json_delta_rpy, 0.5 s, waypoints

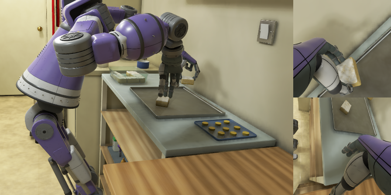R 236 -383 178, -15 -21 -97, 56 79 -26, 96, tips 15 -12 123, 23 106 124, 6 106 125, -10 40 66. L 572 110 111, 0 1 -100, -97 24 0, 53, tips 15 -12 124, 24 -80 125, 7 -80 125, -10 -42 56. Base. Camera -140 -1239 441, 33 90 -29, 94 -32 7

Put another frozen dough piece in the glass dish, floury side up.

{"right": {"position": {"x": 0.4, "y": 0.4, "z": 0.7}, "rotation": {"roll": -0.1, "pitch": 0.0, "yaw": 0.0}, "thumb": {"thumb_x": -0.2, "thumb_y": 0.3, "thumb_z": 0.1}, "index": {"index_x": -0.6, "index_y": 0.0, "index_z": 0.0}, "middle": {"middle_x": -0.5, "middle_y": 0.0, "middle_z": 0.0}, "ring": {"ring_x": 0.0, "ring_y": 0.0, "ring_z": -0.1}}, "left": {"position": {"x": 8.6, "y": 77.1, "z": 0.7}, "rotation": {"roll": -0.1, "pitch": 0.3, "yaw": -30.5}, "grip": 0.40, "thumb": {"thumb_x": 0.6, "thumb_y": -14.2, "thumb_z": -1.7}, "index": {"index_x": -0.6, "index_y": 7.8, "index_z": -0.7}, "middle": {"middle_x": -0.3, "middle_y": 7.8, "middle_z": -1.6}, "ring": {"ring_x": 0.0, "ring_y": 0.7, "ring_z": 0.5}}, "base": {"forward": 0.1, "left": 0.0, "turn_left": 0.0}}
